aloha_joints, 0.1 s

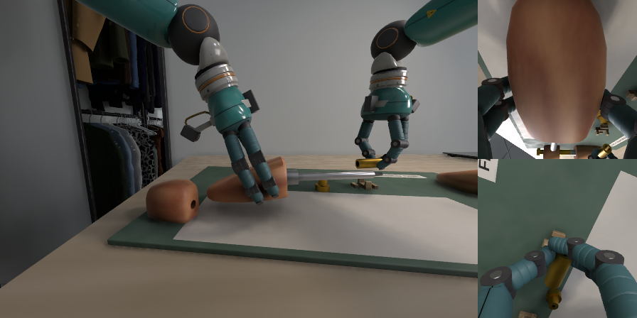R joints 136 76 -112 89 -68 74 19, 571 -301 71, 0 1 -100, -97 -26 0, 1, tips 0 -9 145, 12 -1 143, -12 20 147. L joints 139 52 -108 109 -62 40 65, 462 -38 59, -3 -43 -90, 99 -10 2, 74, tips 0 47 145, 12 -45 146, -12 -43 146. Torso joints 345. Base. Head 0 10. Camera 183 0 143, 98 0 -18, 0 -100 0
[2.431, 0.902, -1.887, 1.897, -1.077, 0.698, 1.129, 0.59, 0.000, 0.047, 0.145, 0.012, -0.045, 0.146, -0.012, -0.043, 0.146, 2.370, 1.325, -1.951, 1.557, -1.188, 1.296, 0.335, 0.01, 0.000, -0.009, 0.145, 0.012, -0.001, 0.143, -0.012, 0.020, 0.147, 0.345, 0.000, 0.000, 0.000, 0.000, 0.176]

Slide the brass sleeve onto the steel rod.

[2.432, 0.904, -1.886, 1.899, -1.077, 0.698, 1.129, 0.47, 0.000, 0.001, 0.131, 0.012, -0.008, 0.137, -0.012, -0.005, 0.136, 2.421, 1.404, -1.946, 1.696, -1.210, 1.322, 0.408, 0.00, 0.000, 0.012, 0.133, 0.012, -0.010, 0.138, -0.012, -0.004, 0.137, 0.345, 0.000, 0.000, 0.000, -0.001, 0.177]
